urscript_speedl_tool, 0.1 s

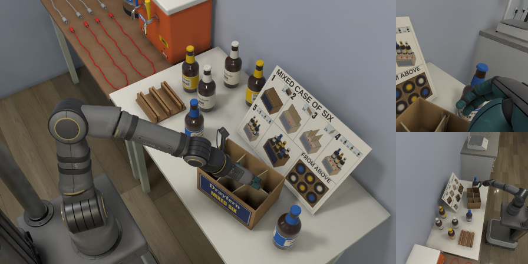R 148 977 590, 31 83 46, 76 7 -64, 44, tips 12 11 104, 18 67 105, 4 68 105. Base. Camera 1204, 0 80 61, 100 0 0

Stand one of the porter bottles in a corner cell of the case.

speedl(in_tool([-0.020, 0.186, -0.073, 0.18, 0.48, -0.29]), a=5)
rq_move(113)
set_thumb([0.000, 0.000, 0.000])
set_index([0.000, 0.000, 0.000])
set_middle([0.000, 0.000, 0.000])
set_base([0.000, 0.000, 0.00])
